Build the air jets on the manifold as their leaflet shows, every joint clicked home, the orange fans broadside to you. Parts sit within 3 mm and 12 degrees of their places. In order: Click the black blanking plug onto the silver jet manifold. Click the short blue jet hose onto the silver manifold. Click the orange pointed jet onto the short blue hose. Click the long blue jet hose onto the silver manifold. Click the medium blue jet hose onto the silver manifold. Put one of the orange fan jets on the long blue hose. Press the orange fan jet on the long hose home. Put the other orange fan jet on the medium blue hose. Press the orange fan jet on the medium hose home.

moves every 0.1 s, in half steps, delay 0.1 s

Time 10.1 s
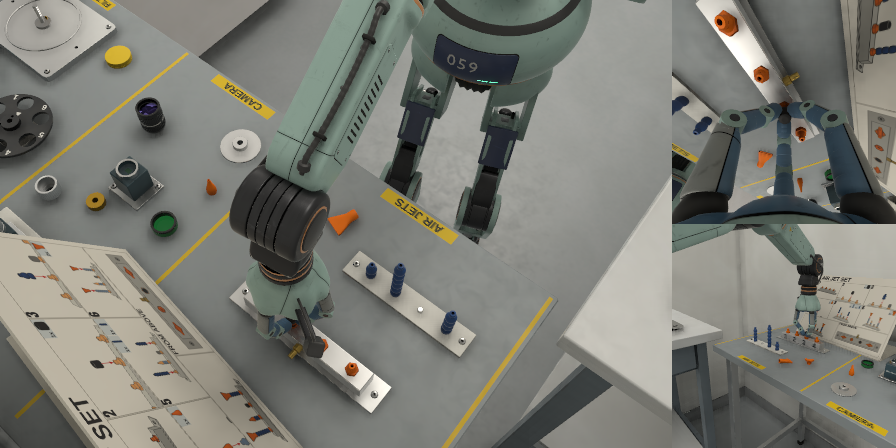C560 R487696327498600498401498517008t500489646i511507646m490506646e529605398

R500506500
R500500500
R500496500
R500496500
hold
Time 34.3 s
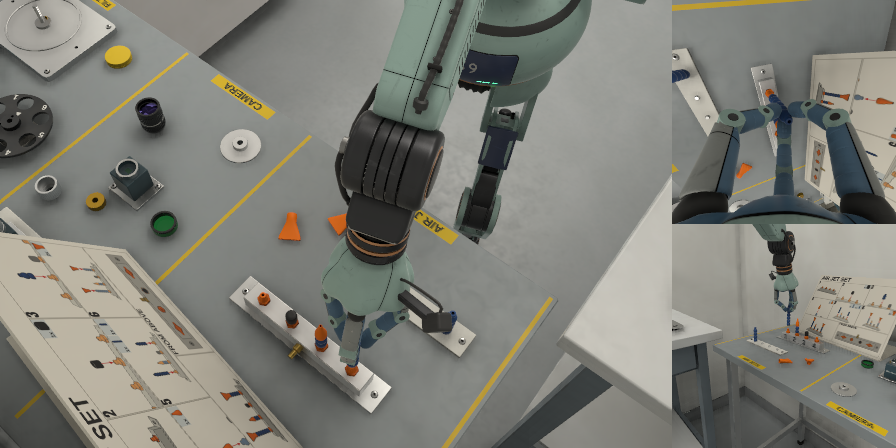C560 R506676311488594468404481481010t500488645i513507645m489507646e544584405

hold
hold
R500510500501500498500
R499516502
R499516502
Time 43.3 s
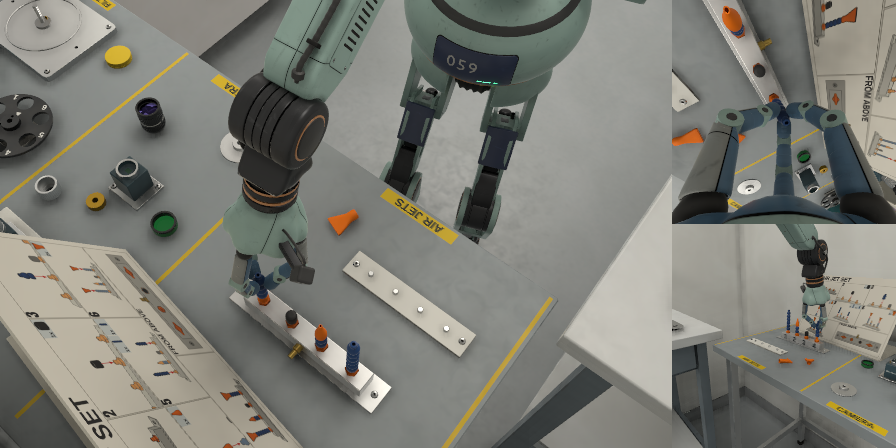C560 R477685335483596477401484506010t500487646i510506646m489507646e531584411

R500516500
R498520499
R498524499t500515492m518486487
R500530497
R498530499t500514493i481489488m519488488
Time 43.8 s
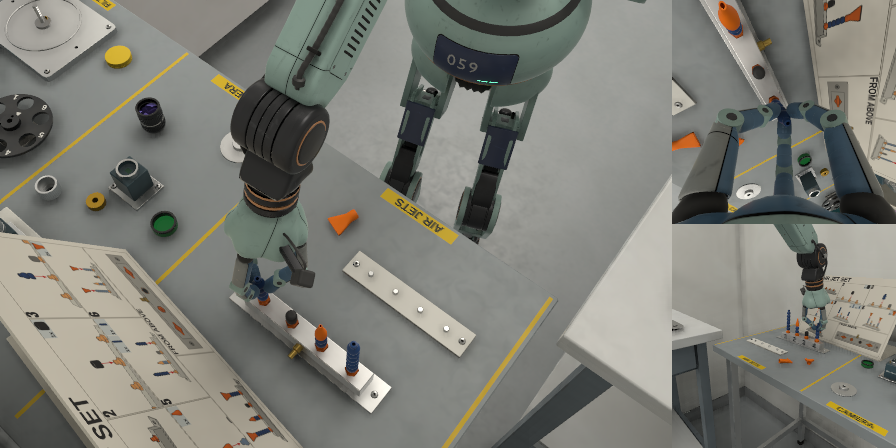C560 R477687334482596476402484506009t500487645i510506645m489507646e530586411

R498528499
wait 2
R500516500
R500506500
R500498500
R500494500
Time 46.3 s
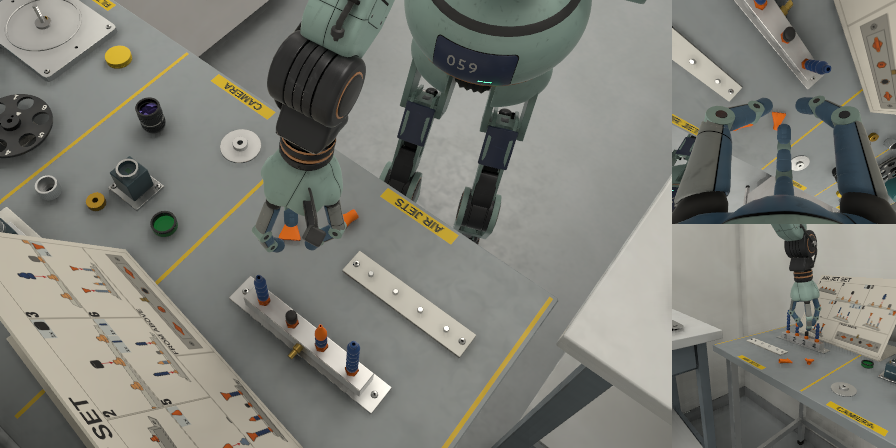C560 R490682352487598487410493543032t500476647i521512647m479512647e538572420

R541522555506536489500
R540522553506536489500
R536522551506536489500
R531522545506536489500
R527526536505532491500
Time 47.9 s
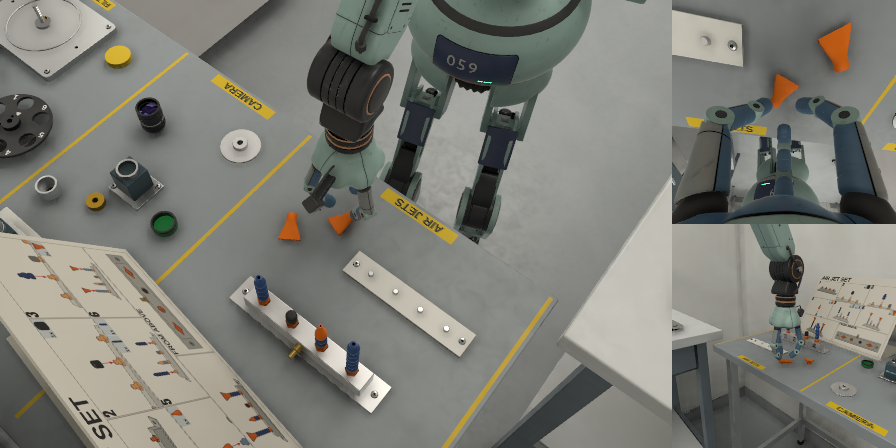C560 R505699372500600500450500586032t500475647i520512647m480512647e538572420

Ri499499500m506497499
Rt500499500m506497499
Rm504498499
hold
hold
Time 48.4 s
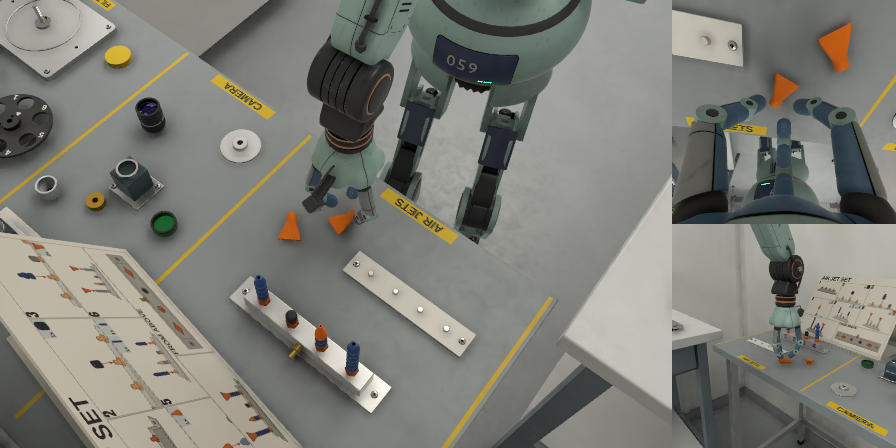C560 R505699372500600500450500586029t500468647i518510647m488507647e538572420

hold
R498514499
R498528499
R498530499
R500524500
R500516500
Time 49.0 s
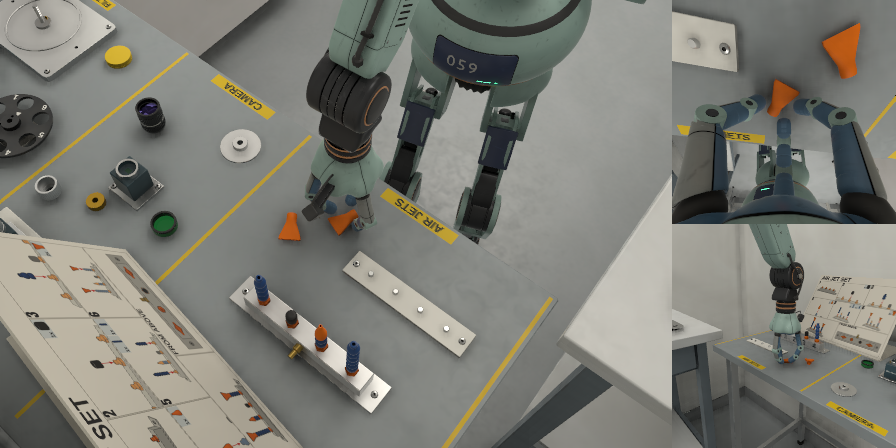C560 R505705372500600500450500586029t500468647i518510647m488507647e536576417

hold
hold
Rt500506500i496497500m505497500
hold
Rt500506500i495497500m505497500
Rt500506500i495498500m505497500
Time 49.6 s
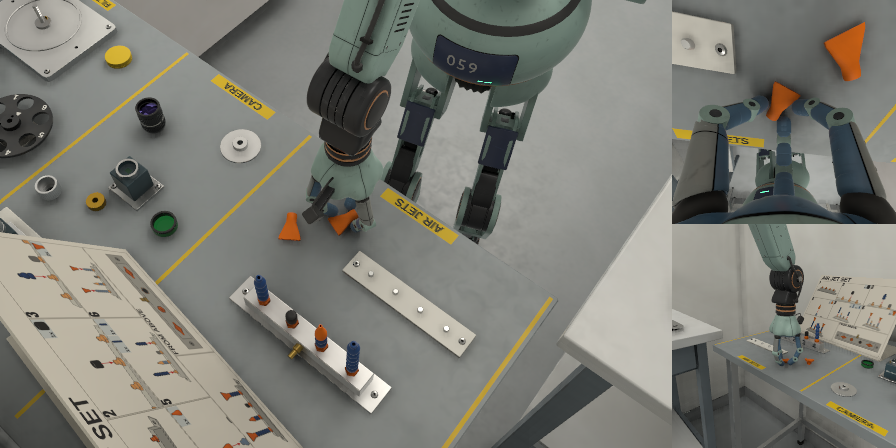C560 R505706372500600500450500586020t500473647i515508647m491505647e536576417

Rt500506500i495498500m505497500
Rt500501500i495497500m501499500
Ri495497500m500500499
Rt500500499i495496500
Ri495496499
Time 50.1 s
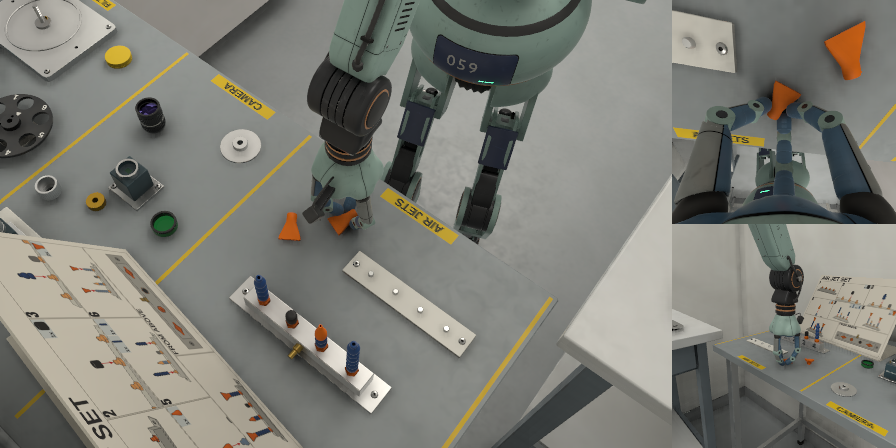C560 R505706372500600500450500586013t500475648i509506647m493504648e536576417

Rt500505498i496497497m505497497
Rt500509497i493495495m510494495
Rt500512496i490493492m513492492
hold
hold
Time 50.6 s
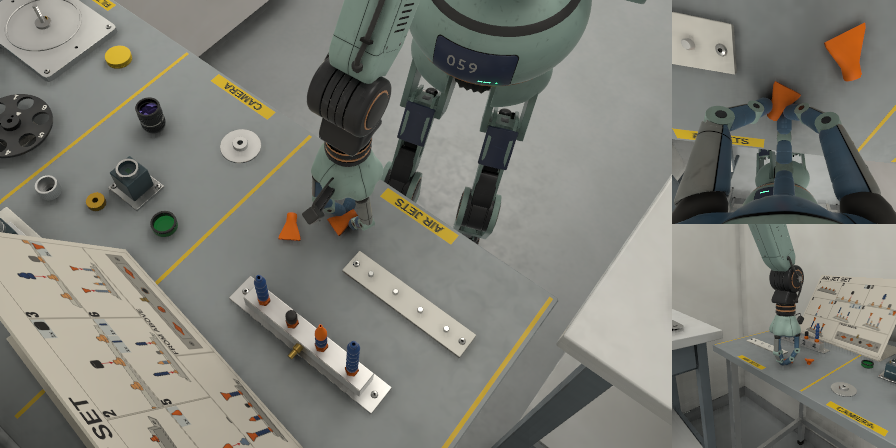C560 R505706372500600500450500586009t500477647i507504646m495503646e536576417

R501484496491498505500
R500466487481496511500i490494494
R500460480473496515500
R501464476470496520500
R502466468468494521500
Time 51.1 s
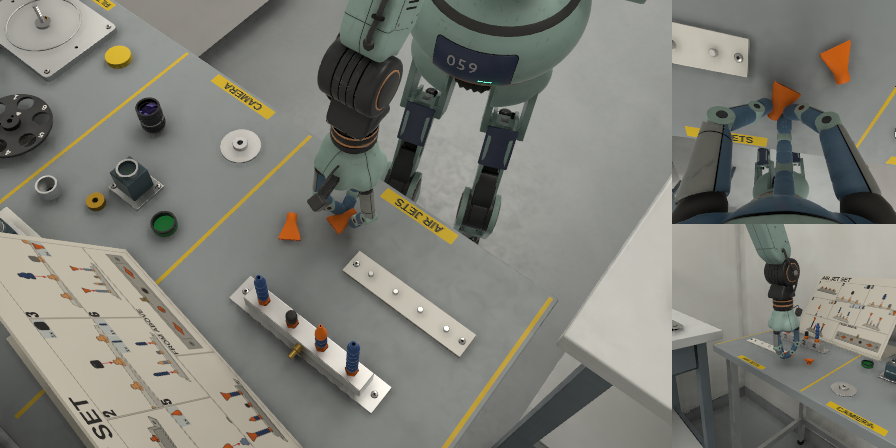C560 R505699368491598485447508585009t500477647i507504646m495503646e541569423

R503468464468494521500
R502466461470494522500
R503466457470492522500
R502466451469492524500
R502468448470494525500
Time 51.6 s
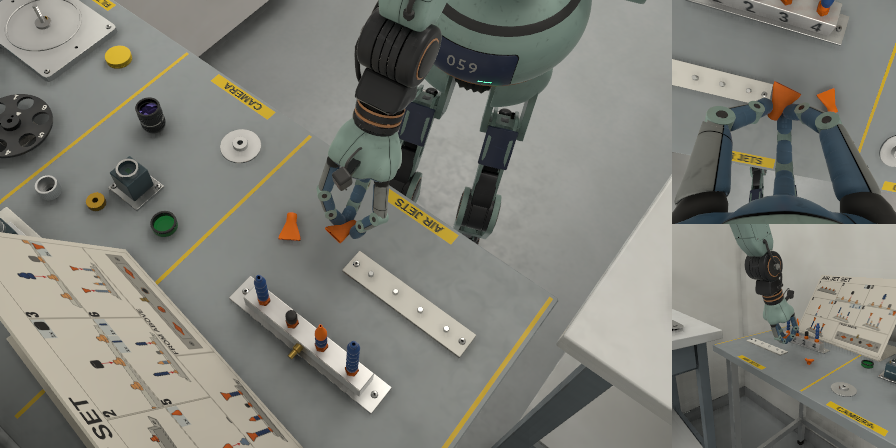C560 R505690357474586456439520576009t500477647i507504646m495503646e546565426

R502468448470494525500
R502468446472494526500
R501470443472494526500
R501472440472496526500
R503472441472496526500
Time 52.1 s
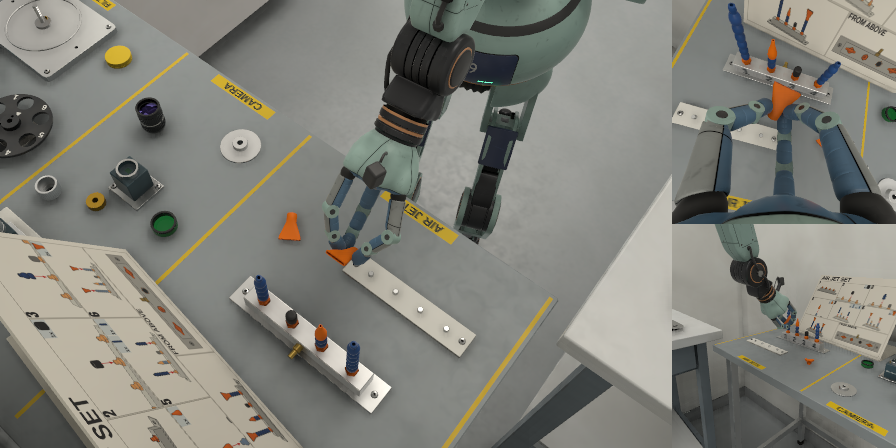C560 R505681343460566436430523568009t500477647i507504646m495503646e549566423

R503474444472496529500
R502478446472498529500
R500482447474500530500
R501484450474502530500
R503488454474502530500
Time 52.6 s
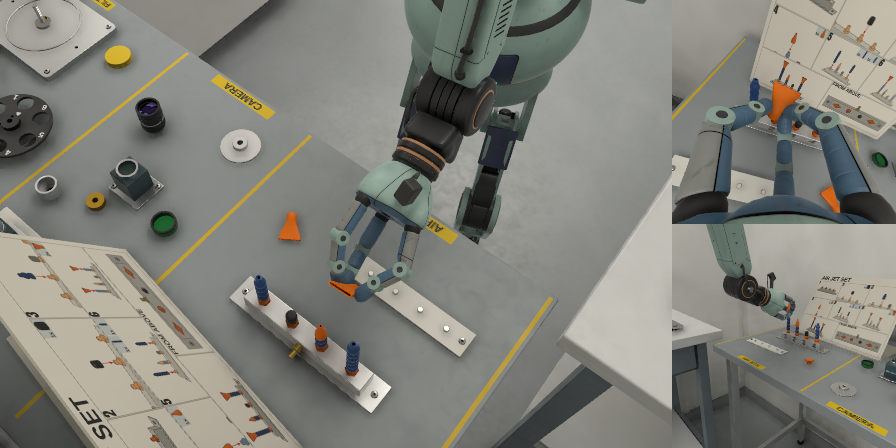C560 R505673326447533422423519561009t500477647i507504646m495503646e550577410

R502492458474502530500
R500496464477504530500
R500500470477506530500
R501504476477508530500
R501510483479508527500
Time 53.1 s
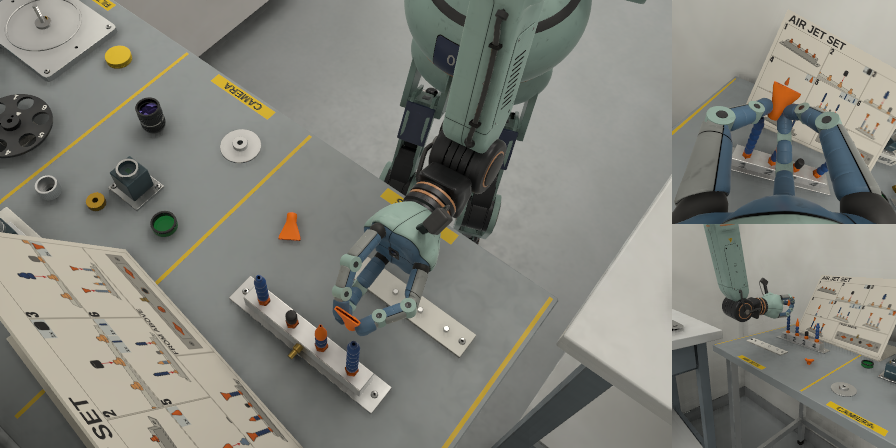C560 R505670316439499421421511560009t500477647i507504646m495503646e551593396

R500512490484506521500
R501512496491504511500
R501510498
R500506500
hold
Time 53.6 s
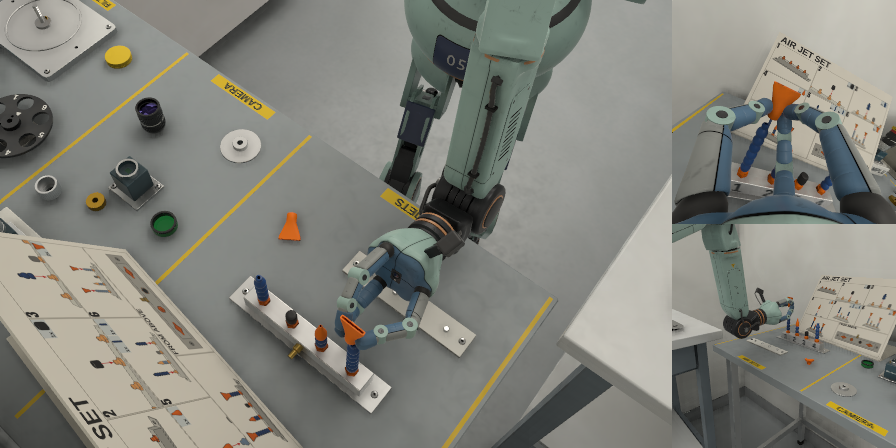C560 R505672314437484424423507563009t500477647i507504646m495503646e551602392

hold
hold
R500504497504498498500
R502508494508496496500
R502510497507496498500
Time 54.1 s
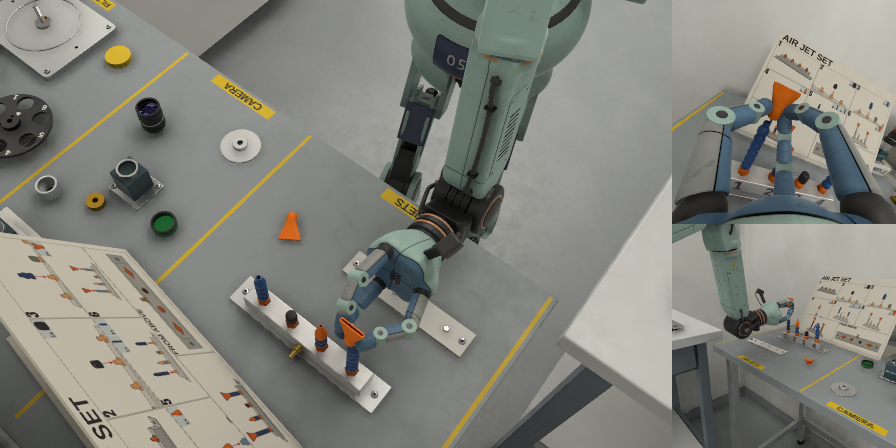C560 R505673313438487423422506562009t500477647i507504646m495503646e551601392

R501510498
R500512500
R500514500
R500512500
R498508499
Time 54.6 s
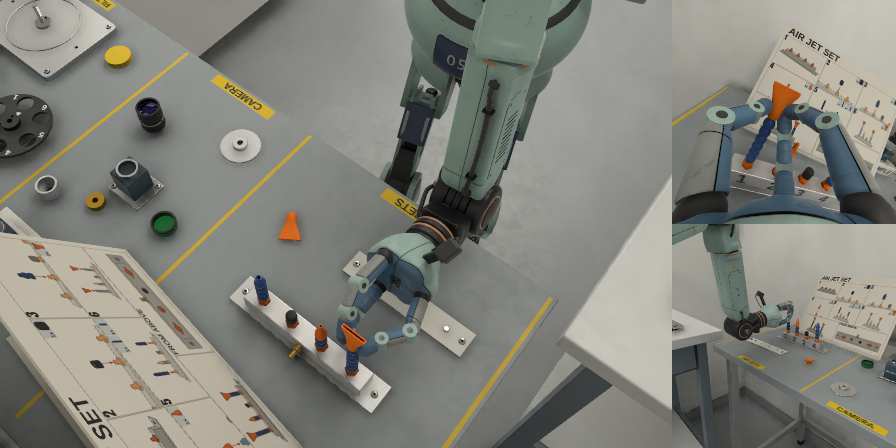C560 R506676313439488422421506561008t500477647i507504646m495503646e550603391

R498508499
hold
hold
Rt500496499i502502500m497501500
Rt500497499
Rt500497499i502502500
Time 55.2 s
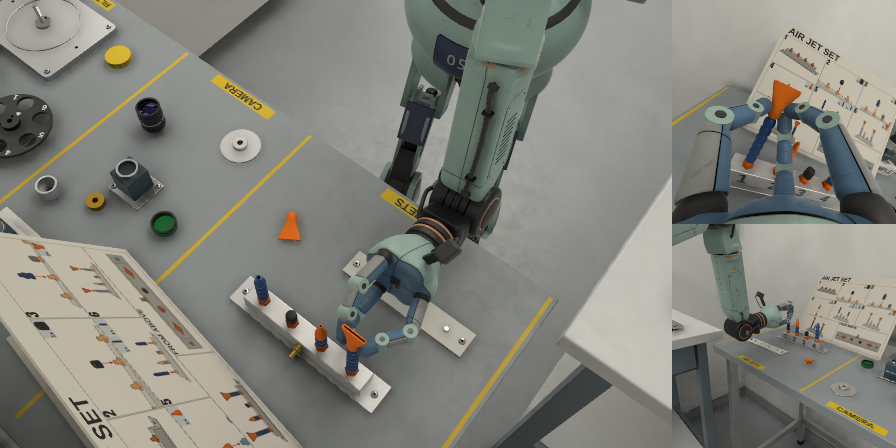C560 R505677313439488422421506561013t500474646i509505646m494504646e550604391

Rt500496499i502502500m497501500
Rt500494500i502502500m497501500
Rt500495501i503501500m497502501
Ri503501500m496502501
Ri503501500
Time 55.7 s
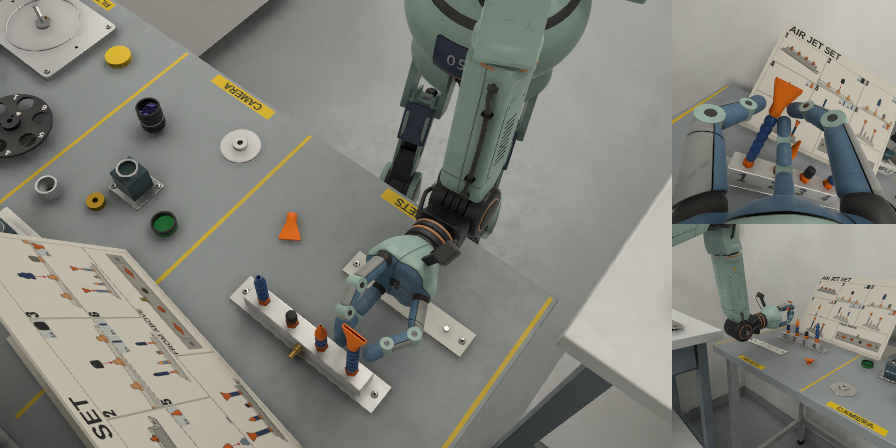C560 R505677313438488422421506561022t500468646i512507646m490506646e550604391

Ri502502500m498501500
Ri503502500
Ri503502500
Ri503502500
R502498504i503502500
R513492523503502500500
